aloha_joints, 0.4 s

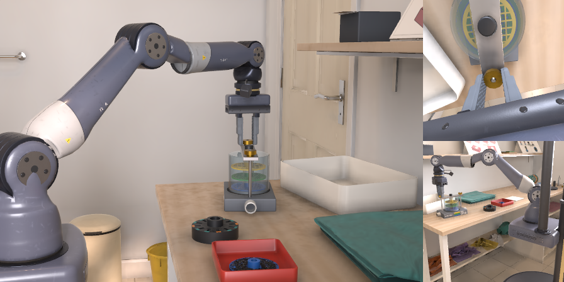R joints -30 58 31 0 91 124, 607 312 148, 0 -1 -100, -100 7 0, 27. Torso joints 419. Camera 162 -1097 391, 24 96 -16, 97 -24 0
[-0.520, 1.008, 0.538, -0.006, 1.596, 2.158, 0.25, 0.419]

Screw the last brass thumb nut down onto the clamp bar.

[-0.520, 0.996, 0.562, -0.005, 1.572, 2.806, 0.17, 0.419]
